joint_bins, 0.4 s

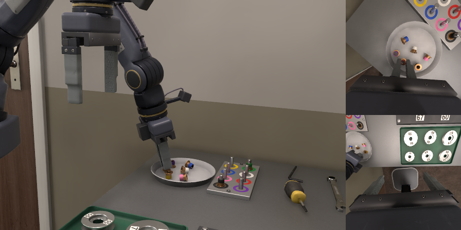R joints -24 40 11 80 -25 73 43, 483 -5 237, 0 0 -100, 0 -100 0, 110. L joints -14 51 -24 98 -25 23 56, 535 246 27, 20 15 -97, 59 -81 0, 13. Torso joints 528. Camera 761 -518 327, -26 94 -22, 96 27 3

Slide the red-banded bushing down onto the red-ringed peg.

128 128 128 128 128 128 128 255 129 121 133 118 130 145 121 0 128
